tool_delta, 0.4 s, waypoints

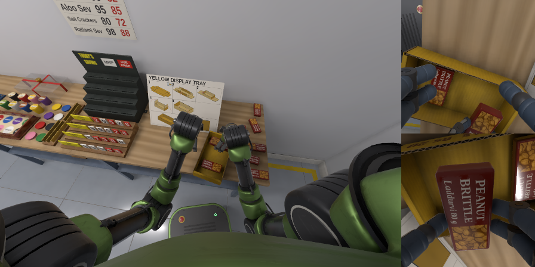R 100 657 351, -23 97 12, -43 1 -90, 40, tips 0 -28 145, 12 29 146, -12 29 147. L -31 601 333, 1 100 0, 9 0 100, 64, tips 0 41 145, 12 -40 147, -12 -40 146. Base. Camera 769, 0 85 53, 100 0 0

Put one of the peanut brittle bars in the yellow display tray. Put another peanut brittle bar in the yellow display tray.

R497525506496499491485t500512497i500490498m500489497 L500501500500500500501t500500500i500499500m500499500 B500500500
